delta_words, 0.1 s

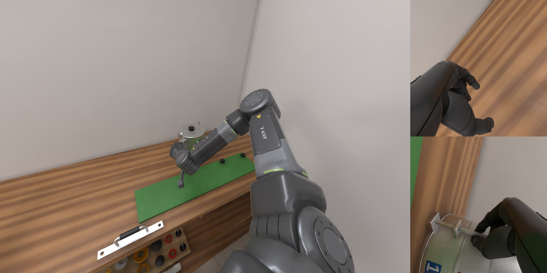R -89 467 556, 29 50 82, -94 -2 34, 0, tips 15 45 122, 16 55 124, 6 45 63, -10 43 56, -22 41 51. L -638 455 156, 0 100 0, 15 0 -99, 35, tips 15 -12 124, 15 -81 125, 6 -43 74, -10 -40 66, -21 -39 60. Base. Head -49 31. Camera 553, 3 55 84, 100 -5 0

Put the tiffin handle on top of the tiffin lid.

R left 24 near 14 tipaway 0 open 1t503524488i505476488m500500500r500500500l500500500 L right 0 tipaway 0 open 1t500500500i500500500m500500499r500500500l500500500 B500500500 E501500
